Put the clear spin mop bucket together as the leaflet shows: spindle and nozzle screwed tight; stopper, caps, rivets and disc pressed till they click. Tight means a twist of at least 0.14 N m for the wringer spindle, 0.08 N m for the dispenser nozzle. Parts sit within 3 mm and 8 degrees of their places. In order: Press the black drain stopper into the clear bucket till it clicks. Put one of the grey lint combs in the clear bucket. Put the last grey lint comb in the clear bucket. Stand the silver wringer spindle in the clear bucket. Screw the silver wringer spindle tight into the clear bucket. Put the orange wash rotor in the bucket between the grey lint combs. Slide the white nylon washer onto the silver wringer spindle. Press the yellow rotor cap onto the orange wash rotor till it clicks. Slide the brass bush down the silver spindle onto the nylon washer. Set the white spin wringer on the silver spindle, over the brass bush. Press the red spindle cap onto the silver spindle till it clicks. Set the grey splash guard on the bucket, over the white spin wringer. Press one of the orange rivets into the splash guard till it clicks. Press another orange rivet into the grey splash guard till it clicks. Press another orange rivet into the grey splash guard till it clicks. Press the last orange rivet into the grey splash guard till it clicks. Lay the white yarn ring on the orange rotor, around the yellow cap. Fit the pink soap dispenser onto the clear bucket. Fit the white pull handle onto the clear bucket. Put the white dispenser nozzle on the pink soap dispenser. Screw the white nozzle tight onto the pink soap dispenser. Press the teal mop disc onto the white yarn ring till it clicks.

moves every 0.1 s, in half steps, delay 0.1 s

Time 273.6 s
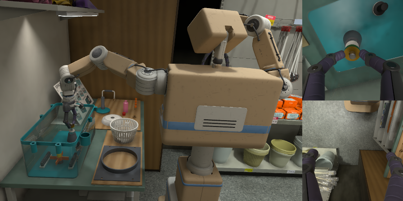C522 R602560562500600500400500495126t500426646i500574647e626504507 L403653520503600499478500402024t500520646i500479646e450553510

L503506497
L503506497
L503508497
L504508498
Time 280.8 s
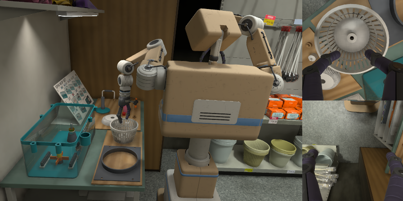C522 R601561578500600500400500495126t500426646i500574647e625504523 L476645533500600500456500410046t500531646i500469647e516544550

L503498497
L501498498500500500500
hold
L501504498
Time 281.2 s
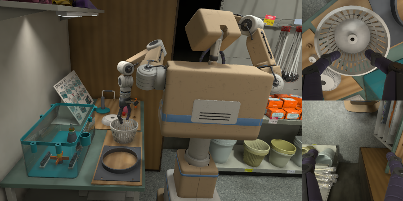C522 R601560577500600500400500495126t500426646i500574647e625504523 L476646533500600500455500411046t500531646i500469647e516544551

L502540501
L502578501
L500584500
L501572498e492564509
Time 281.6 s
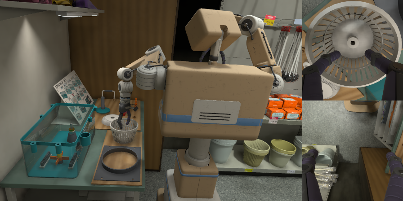C522 R601560577500600500400500495126t500426646i500574647e625504523 L477654533500600500455500411046t500531646i500469647e515553553

L503562497e495552506
L503556497
L503540497
L501518498
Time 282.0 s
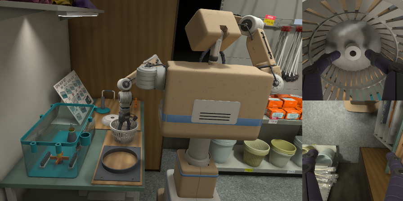C522 R601561577500600500400500495126t500426646i500574647e625504522 L477670533500600500455500411046t500531646i500469647e513566554

hold
hold
hold
Lt500495500i500505500
hold
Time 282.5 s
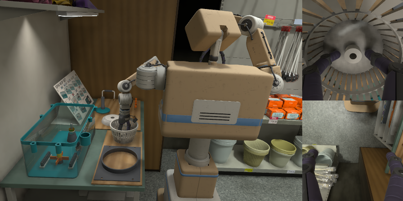C522 R601560578500600500400500495126t500426646i500574647e625504522 L476672533500600500455500411046t500531646i500469647e513568554

Lt500495500i500505500
Lt500495500i500505500
Lt500495500i500505500
Lt500495500i500505500
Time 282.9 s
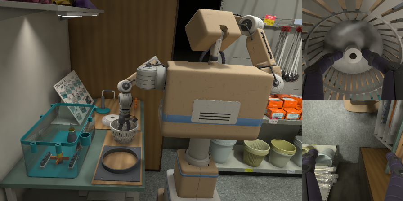C522 R601561578500600500400500495126t500426646i500574647e625504522 L476672533500600500455500411034t500525646i500475647e513568554

Lt500499500i500505500
Lt500501500i500505500
Lt500495498i500506498
Lt500484495i500519493
Lt500476490i500529485
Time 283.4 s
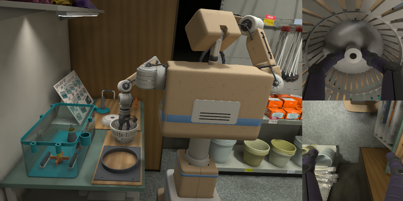C522 R601561578500600500400500495126t500426646i500574647e625504522 L477672533500600500455500411026t500523646i500480647e513568554

Lt500475489i500533483
L500480497i500534483
L494450495499498502500
L485420493499496502500
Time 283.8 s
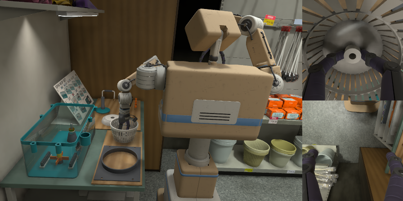C522 R601561578500600500400500495126t500426646i500574647e625504522 L476670533500600500455500411023t500520645i500480646e513567554

L478402489500494500500
L473394488500494500500
L472388487500494500500
L469390487498492499500
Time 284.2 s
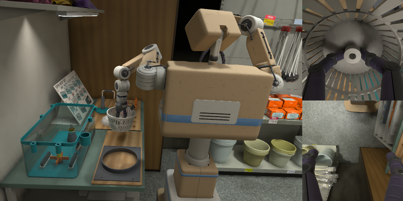C522 R601560578500600500400500495126t500426646i500574647e625504522 L471649531499600500459500409023t500520645i500480646e510551553

L465394486498492499500e484406466
L450402485498492499500
L434412482500494500500
L416430483500494500500
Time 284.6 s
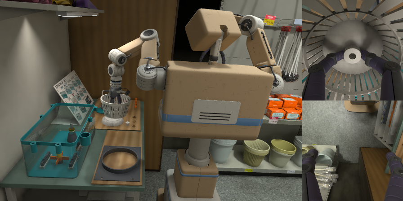C522 R601560577500600500400500495126t500426646i500574647e625504523 L462628529500600500464500407023t500520645i500480646e506531546

L405452484500492500500
L395472483499492502500
L392486484499492502500
L393494485499494502500
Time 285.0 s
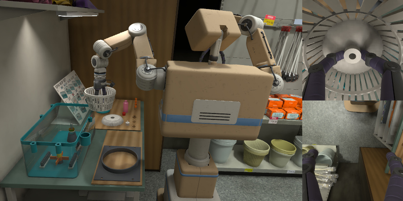C522 R601560578500600500400500495126t500426646i500574647e625504523 L441620525500600500469500405023t500520645i500480646e490525540

L391496485502494501500
L393504485502494501500
L393518485500492503500
L409540488500492503500
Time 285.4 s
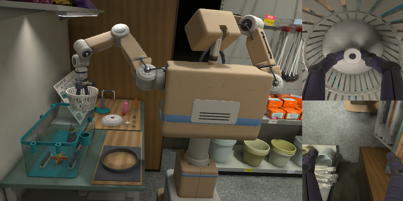C522 R601560577500600500400500495126t500426646i500574647e625504523 L418621522501600499473499404023t500520645i500480646e470528532

L430566491502492504500
L455578494502494504500
L478574498503496503500
L496552499
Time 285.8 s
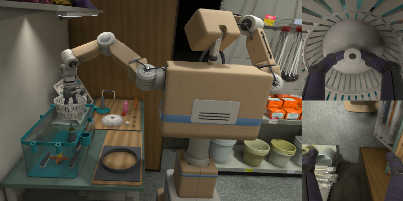C522 R601560578500600500400500495126t500426646i500574647e625504523 L404633520501600499478499403023t500520645i500480646e455538526

hold
L504502498
hold
hold
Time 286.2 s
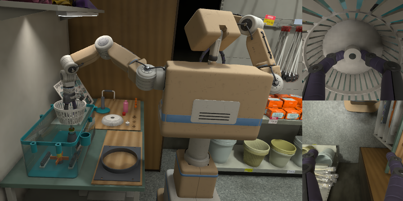C522 R601560578500600500400500495126t500426646i500574647e625504523 L404640520500600500478500402023t500520645i500480646e452542525

hold
hold
L504496498
hold
hold
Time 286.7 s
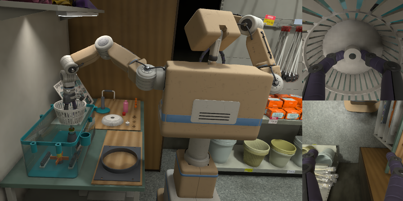C522 R601560578500600500400500495126t500426646i500574647e625504523 L404641520500600500478500402023t500520645i500480646e452543526

L503494500
hold
L501496498
L503502497
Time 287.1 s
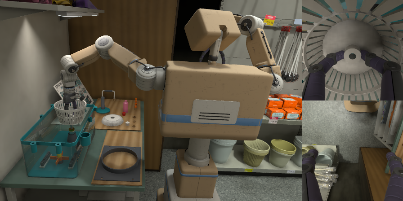C522 R601560578500600500400500495126t500426646i500574647e625504523 L404640520500600500478500402023t500520645i500480646e452542526

L503506497
L503506497
L501506498
L500506497
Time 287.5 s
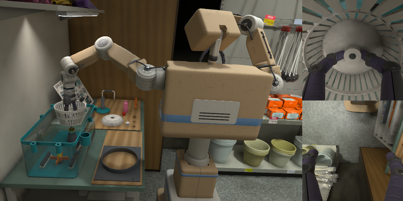C522 R601560578500600500400500495126t500426646i500574647e625504523 L404642520500600500478500402023t500520645i500480646e452544526

L501508496
L503508497
L504506498
L503506500
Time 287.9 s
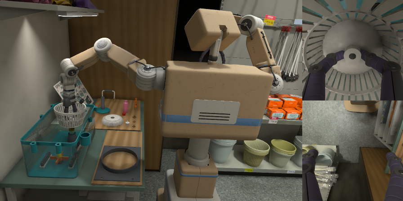C522 R601560578500600500400500495126t500426646i500574647e625504523 L403645520500600500478500402023t500520645i500480646e451545526

L503508497
L503508497
L501508498
L501506498
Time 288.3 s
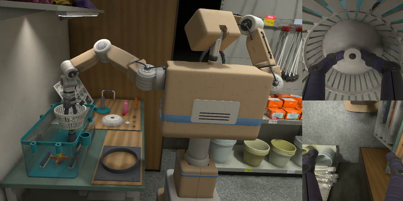C522 R601560578500600500400500495126t500426646i500574647e625504523 L403647520500600500478500402023t500520645i500480646e451547526

L503506500
L504506498500500500500
L501508498
L501508498
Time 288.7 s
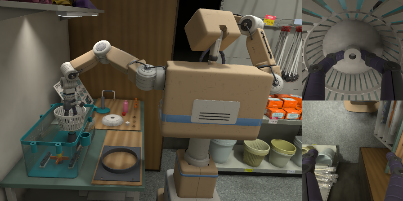C522 R601560578500600500400500495126t500426646i500574647e625504523 L403649520500600500478500402023t500520645i500480646e450548525

L503506500
L503506500
L501508498
L501508498
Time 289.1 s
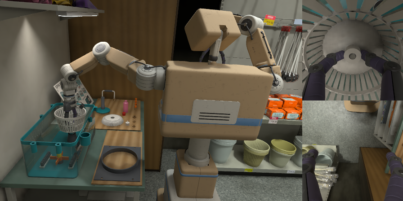C522 R601560577500600500400500495126t500426646i500574647e625504523 L403652520500600500478500402023t500520645i500480646e450550525

L504508498
L504506498
hold
hold
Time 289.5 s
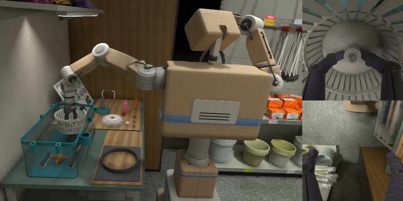C522 R601560578500600500400500495126t500426646i500574647e625504523 L403654520500600500478500402023t500520645i500480646e449552525

hold
L501498498t500486495i500522491
Lt500498499i500504499
Lt500502500i500498500
Lt500503500i500496500
Lt500507500i500492500
Lt500508500i500491500
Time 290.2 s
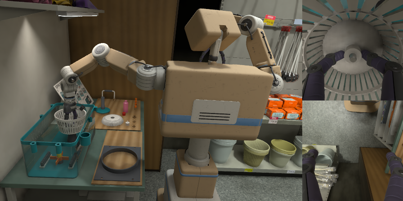C522 R601560578500600500400500495126t500426646i500574647e625504523 L403655520500600500478500402029t500524646i500478646e449552525

Lt500508500i500491500
Lt500506500i500492500
L504486498t500501501i500494501
L504456498t500498500i500502500
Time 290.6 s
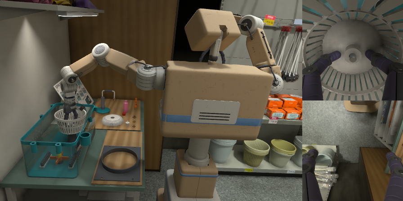C522 R601560578500600500400500495126t500426646i500574647e625504523 L403654520500600500478500402047t500533646i500469646e449552525

L503426500500504500500t500488498i500518497
L503404503502512501500t500498500i500502500
L507394511502522504500i500498501
L511398527502528507500
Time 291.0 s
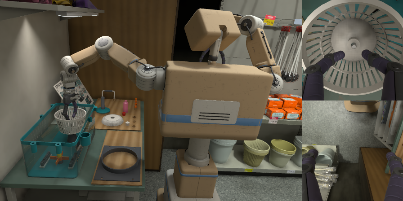C522 R601560578500600500400500495126t500426646i500574647e625504523 L403639521499600501473501404034t500526645i500476646e452543526

L516410547502534507500
L523428570502536507500
L529450588503536505500
L531474598505536507500
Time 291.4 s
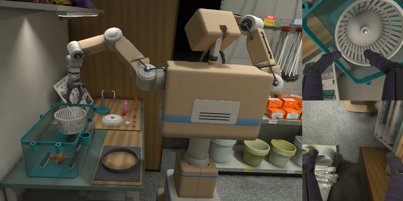C522 R601560578500600500400500495126t500426646i500574647e625504523 L407622533494600503451500413042t500529646i500471647e462533530

L534492600505536507500
L541506595506534505500
L548514593508536506500
L554522586508534506500
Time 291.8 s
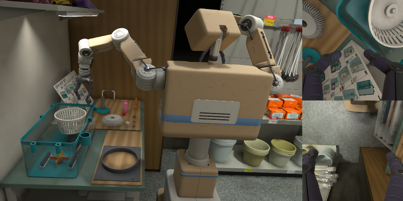C522 R601561578500600500400500495126t500426646i500574647e625504523 L414622554491599509430500429042t500529646i500471647e470533537

L559528582509534505500
L560534578509534505500
L564540576509536505500
L567544570507536504500
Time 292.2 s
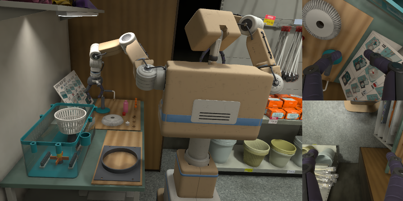C522 R601560578500600500400500495126t500426646i500574647e625504523 L425629573490598516414500449042t500529646i500471647e479538544

L569544564509534502500
L570546563509534502500
L571550561510536503500
L573552560510536503500
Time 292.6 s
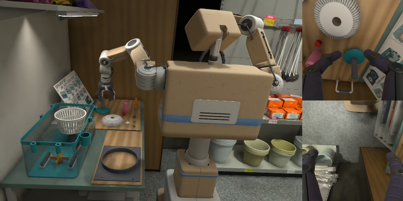C522 R601560578500600500400500495126t500426646i500574647e625504522 L439639588494597523404500473042t500529646i500471647e487545549

L571552558510536500500
L571550558510534500500
L571552558510534500500
L568550556510534500500
